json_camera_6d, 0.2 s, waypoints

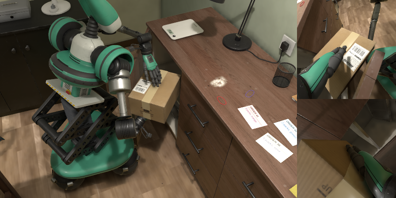R 40 7 1633, 31 -85 -43, 58 -19 79, 30, tips 57 103 75, 26 143 97, 4 153 103, -18 145 98, -40 123 85. L -27 -136 1625, -31 60 74, -63 -71 31, 30, tips 56 -104 74, 27 -144 97, 5 -153 102, -18 -145 97, -40 -123 85. Camera 1764, -3 -70 -71
{"right": {"position": [0.040, 0.007, 1.633], "rotation": [0.754, 0.490, -0.438, 0.582, -0.188, 0.791], "gripper": 0.030, "thumb": [0.057, 0.103, 0.075], "index": [0.026, 0.143, 0.097], "middle": [0.004, 0.153, 0.103], "ring": [-0.018, 0.145, 0.098], "little": [-0.040, 0.123, 0.085]}, "left": {"position": [-0.027, -0.136, 1.625], "rotation": [-0.711, 0.371, -0.597, -0.632, -0.709, 0.311], "gripper": 0.030, "thumb": [0.056, -0.104, 0.074], "index": [0.027, -0.144, 0.097], "middle": [0.005, -0.153, 0.102], "ring": [-0.018, -0.145, 0.097], "little": [-0.040, -0.123, 0.085]}}

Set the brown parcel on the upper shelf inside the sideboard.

{"right": {"position": [0.054, -0.002, 1.665], "rotation": [0.751, 0.496, -0.435, 0.583, -0.190, 0.790], "gripper": 0.029, "thumb": [0.057, 0.103, 0.074], "index": [0.027, 0.143, 0.097], "middle": [0.005, 0.154, 0.100], "ring": [-0.019, 0.141, 0.101], "little": [-0.040, 0.126, 0.080]}, "left": {"position": [-0.017, -0.141, 1.658], "rotation": [-0.697, 0.414, -0.585, -0.631, -0.742, 0.226], "gripper": 0.025, "thumb": [0.056, -0.104, 0.075], "index": [0.027, -0.144, 0.097], "middle": [0.005, -0.145, 0.111], "ring": [-0.018, -0.144, 0.098], "little": [-0.040, -0.123, 0.085]}}
